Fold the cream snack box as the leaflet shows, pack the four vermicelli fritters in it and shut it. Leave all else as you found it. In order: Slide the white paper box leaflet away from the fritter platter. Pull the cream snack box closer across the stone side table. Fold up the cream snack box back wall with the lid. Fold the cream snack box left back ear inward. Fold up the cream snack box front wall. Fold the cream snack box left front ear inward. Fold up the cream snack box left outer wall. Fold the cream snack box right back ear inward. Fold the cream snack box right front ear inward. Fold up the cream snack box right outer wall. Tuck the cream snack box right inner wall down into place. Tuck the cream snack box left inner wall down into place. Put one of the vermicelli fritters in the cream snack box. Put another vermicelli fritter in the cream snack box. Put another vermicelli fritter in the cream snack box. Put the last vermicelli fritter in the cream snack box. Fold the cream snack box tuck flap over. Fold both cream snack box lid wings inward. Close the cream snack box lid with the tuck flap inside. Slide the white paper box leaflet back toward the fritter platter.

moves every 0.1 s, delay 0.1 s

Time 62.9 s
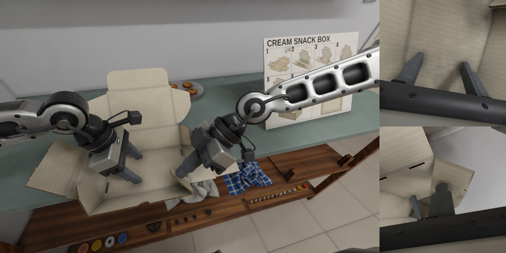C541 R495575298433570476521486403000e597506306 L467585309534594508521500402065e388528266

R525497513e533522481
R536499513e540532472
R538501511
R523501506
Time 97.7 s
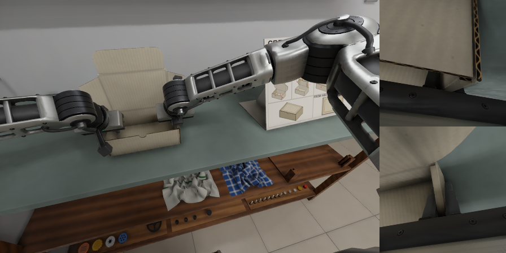C541 R487583360486580558597500524010e562513320 L437583345486581556403500476011e390525269

B509501554
R497501500 B509501553
B508500543
B505500526
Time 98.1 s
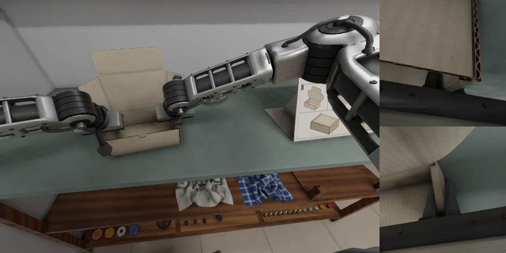C541 R487583360486580558597500524009e562513320 L436583345486581556403500476011e390525268

R500501500
R500501499 L500502501
hold
hold
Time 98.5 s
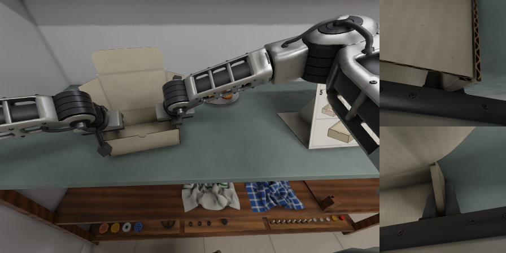C541 R487583360486580558597500524009e562513320 L436583345486581556403500476011e390525268

R500501500
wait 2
R509500505500500500500 L509500505500500500500
R518500510 L518500510
R518500510 L518500510
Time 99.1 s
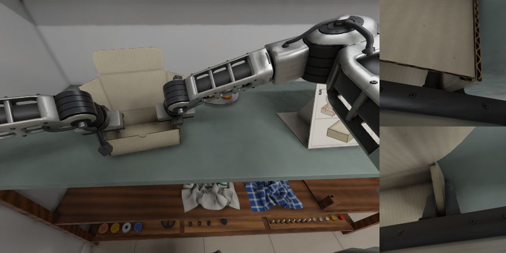C541 R488583360486580558597500524010e563513320 L438583346486582556403500476011e391525270

R511500506501500500521 L511500506500500500519
R504500503 L504501503
L502501501
R501501501500500500500
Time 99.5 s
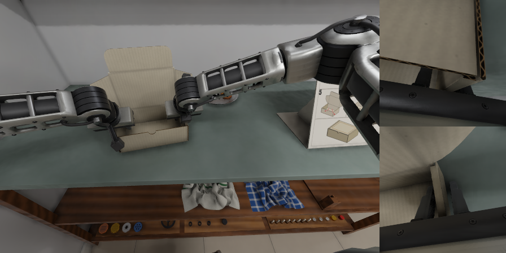C541 R493583363486580558597500524031e568513320 L443583349486582556403500476030e395526274

R501500501 L500499501
R500493501 L498493503
R499486500 L498487506
R499488499 L498489504
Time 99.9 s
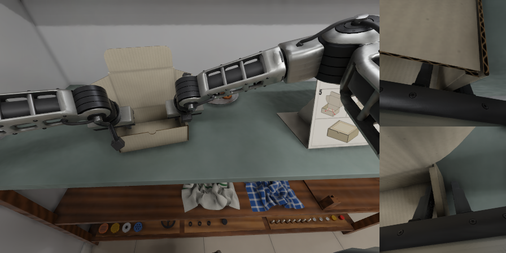C541 R494582363486580558597500524031e568513319 L443582349486582556403500476030e395525274

hold
hold
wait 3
R499500499
hold
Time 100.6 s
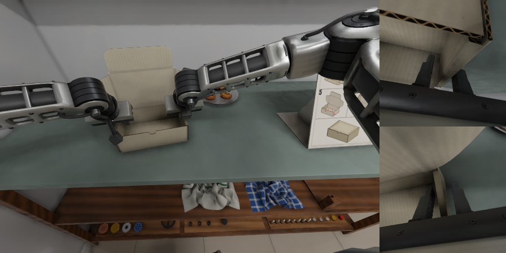C541 R493579363486580558597500524031e568511319 L443579350486582556403500476030e395524274

hold
hold
R503481491497500499508 L502482489499500500507
R507463481494500499510 L503464480497499499512
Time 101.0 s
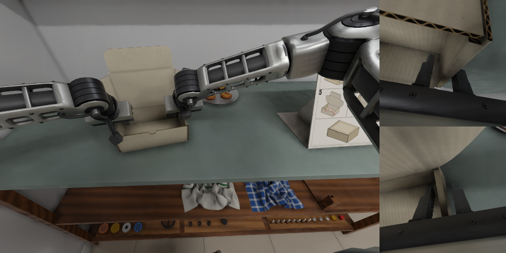C541 R493578362486581557597500524031e568511319 L443579349486582556403500476030e395524274

R513459479495500499500 L500457481495499497500
R522466486497500499505 L494463489494497493504
R538477500500501500500 L483466494495491483500
R553487513503503500518 L474467494496485473503
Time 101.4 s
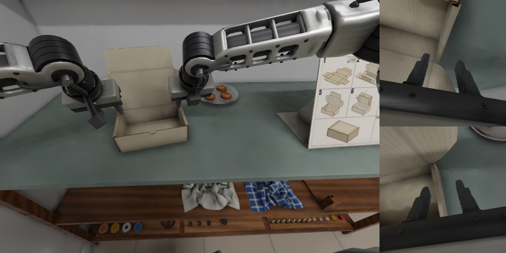C541 R501561355487584553597500524046e576503315 L441562343491586550404507472046e392516270

R556495530506507500500e541506483 L469469495495480466500
R552500543509510501500e529508487 L468472496494476463500
R544503547509509501500 L475476498492476467500
R537505547508508501500 L484479500489478472500
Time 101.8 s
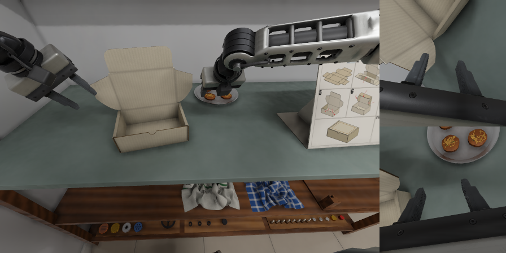C541 R525560370492578562599500513064e593505308 L428548341521587545433546442049e383518256

R531507549507507500500 L493482503485480477500
R527510552506506500500 L497485505483481480500
R523513555506505500500 L501486506481481480500
R518516557506505501500 L503487507480482479500
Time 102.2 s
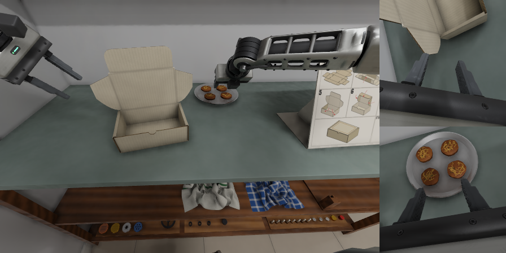C541 R538563392498571570600500503064e595511308 L425541342539585535472547416049e383518257

R512518559505504501500 L505489508479482477500
R507518559504503500500 L507491509478481476496
R501515548503502500500 L511493510477482475500
R497511533502502501500 L513496511478484476500e512504515
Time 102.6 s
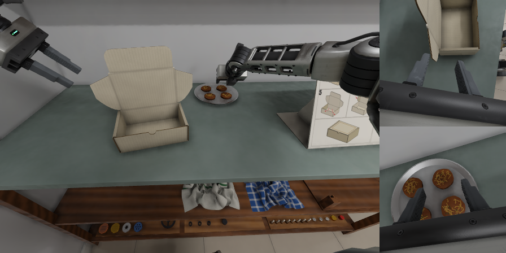C541 R543571417502567574600500497064e583518316 L428536345561576522510519402045e388517265

R497506517 L509498507486490485500
R497502506 L503499502496496495500
hold
L499500500
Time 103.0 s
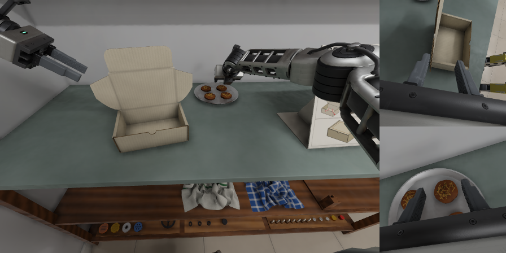C541 R543573424502566575600501496064e574523319 L431535348572567518525499403045e391518269

hold
hold
hold
R500510508499499499500
R501520515
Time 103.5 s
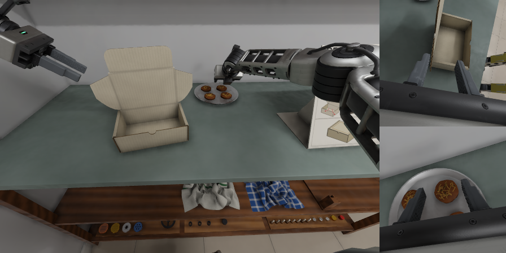C541 R542573424502566575600501496064e574523319 L431535348572567518524500403045e391518269

R501522513
R501518507
R500513503500500500500
R499511501
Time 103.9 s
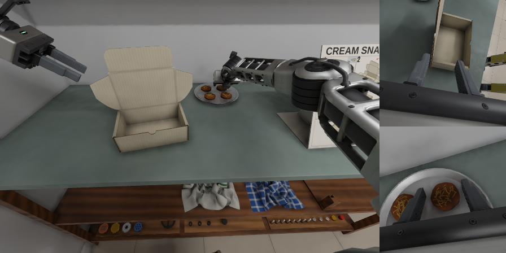C541 R543581428502567575600500497064e566530321 L431535348572567518524500403045e391518269

R500506500
hold
hold
R500501500500500500482
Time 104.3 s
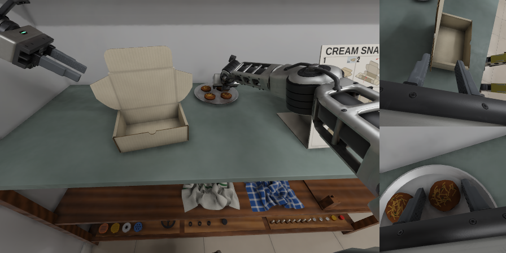C541 R543584429502567575600500497064e565532321 L431535348572567518524500403045e391518269

hold
hold
hold
R501498500
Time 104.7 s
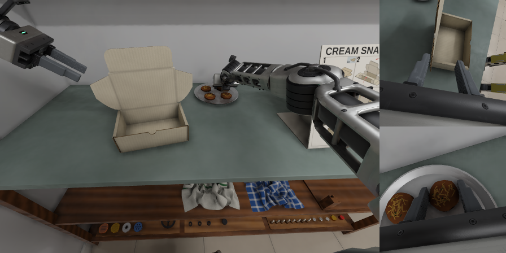C541 R543584429502567575600500497049e565532321 L431535348572567518524500403045e391518269

R501492500
R500482500
R499473500
R499476500
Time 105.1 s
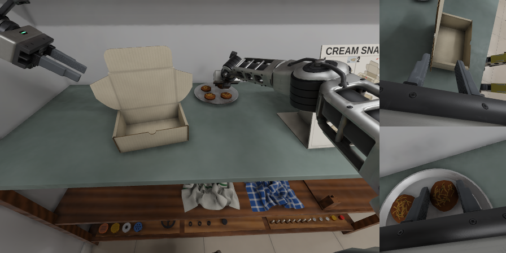C541 R543579429502567574600500497047e566530321 L431535348572567518524500403045e391518269

R500489500
R500498500
hold
hold
R500495485498499500500 L506507507500500500497
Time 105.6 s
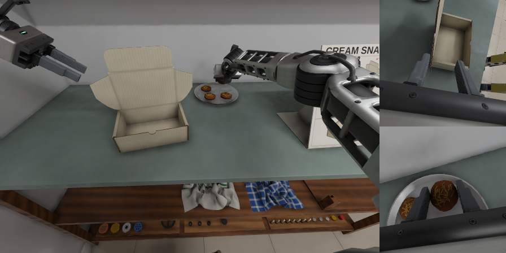C541 R543574429502567574600500497047e567527321 L431535348572567518524500403045e391518269

R500490468497498500500e538474490 L512514514
R500487461497497500500 L515517516
R497487456496497499500 L516517516500500500495
R492485447494496499500 L520521514
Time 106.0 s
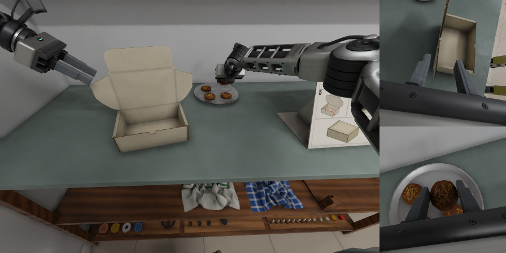C541 R543571418500569572600500500047e579519318 L435539353572567518524500403042e394520273

R488484440494495500500 L523522511500499500492
R483484439494495500500 L523522507
R479486443493495499500 L520519505501500500489
R475489447493495499500 L513512503
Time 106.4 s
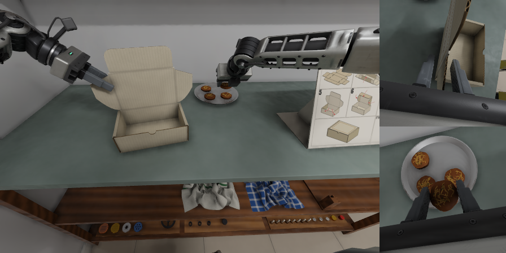C541 R538564393496574567600499507047e593511310 L444549358572567518525499403029e398524277

R472492449493496499500 L506506502500500500489
R469493452493496499500e492486500
R462495455493495500500e485485504 L500501500500500500495
R456497455493494500500e477487508
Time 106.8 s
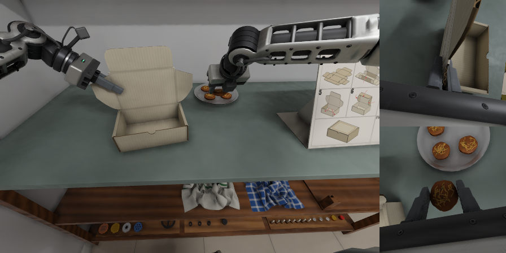C541 R526560371493581559599498513047e594506307 L448552359572567518524500403004e399526278

R451498458493495499500e468488512
R448500466494496499500e459489514
R444501475495496500500e452491514
R440502481496497500500
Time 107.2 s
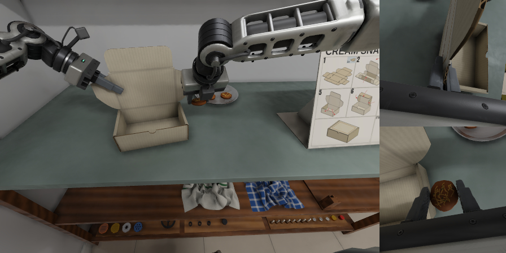C541 R505559354490586550598499521047e581500312 L448552359572567518525500403003e399526278

R439504485
R440507487498498500500
R447509491
R460511496
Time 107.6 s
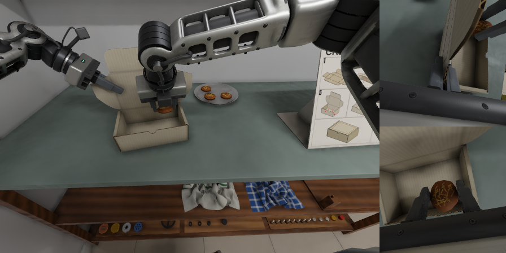C541 R479561346489588546597499524047e556500316 L448553359572567518525500403003e399526278

R474518502
R485530508
R491535513
R494531517
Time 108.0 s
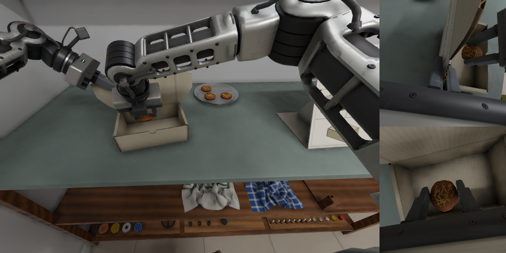C541 R466570347489588546597499524047e542506317 L448553359572567518525500403003e399526278

R496524518
R496519515
R498515510
R499512504
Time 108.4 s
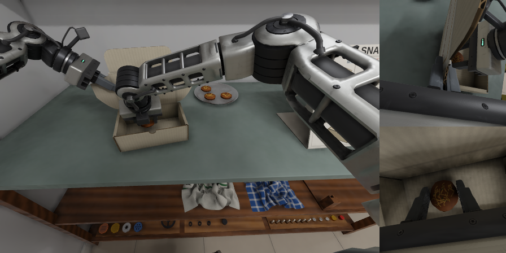C541 R464581354489588546597500524047e539513318 L448553359572567518525500403003e399526278

R500508501
hold
hold
hold
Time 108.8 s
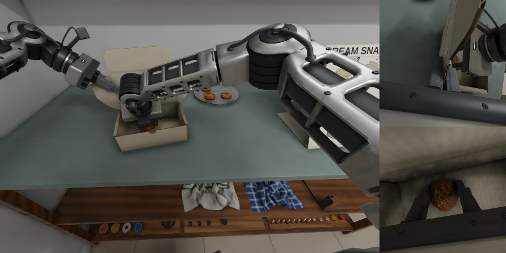C541 R463585355489588546597500525047e538516319 L448553359572567518525500403003e399526278

R500501500500500500514
hold
hold
hold
